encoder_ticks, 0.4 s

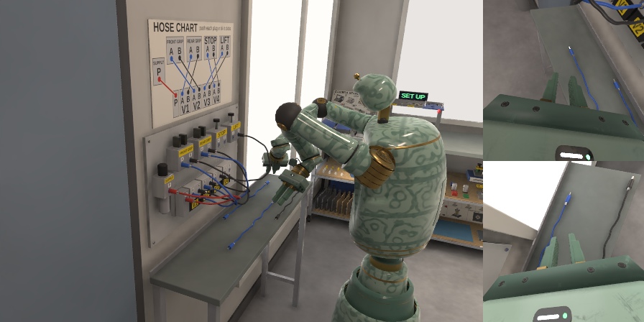R joints 116 14 -123 95 -137 106 -75, 558 -162 138, 35 -51 -79, -84 -54 -3, 21. L joints 130 8 -129 129 -131 113 -47, 403 185 161, 38 63 -67, 85 -53 -1, 21. Torso joints 282. Base. Camera -4 1480 773, 38 -87 -32, -91 -41 3
3370,2205,654,3131,485,3254,1198,21,3522,2136,576,3514,556,3335,1512,21,282,0,0,2048

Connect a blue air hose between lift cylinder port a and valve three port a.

3272,2160,651,3035,479,3313,1293,21,3378,2150,464,3375,491,3300,1592,21,283,0,0,2048
